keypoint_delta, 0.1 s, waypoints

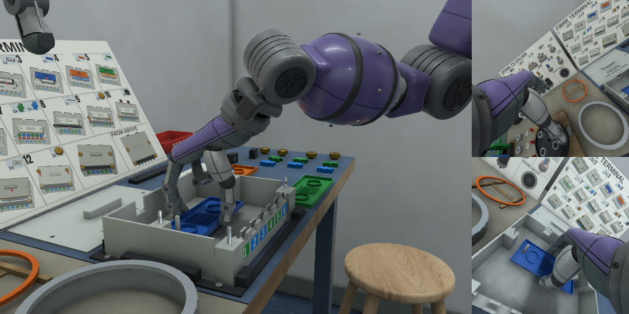R -50 215 530, 0 100 0, -91 0 42, 54, tips 14 11 125, 24 80 126, 6 79 126, -10 43 56. L -162 -10 261, 0 100 0, 90 0 -43, 96, tips 15 12 123, 21 -106 124, 4 -106 125, -13 -107 122. Base. Camera 245, 0 25 97, 100 1 0

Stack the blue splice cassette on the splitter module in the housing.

R500501500507500497493500503t500496500i500504500m500504500r500499500 L500500500 B500500500
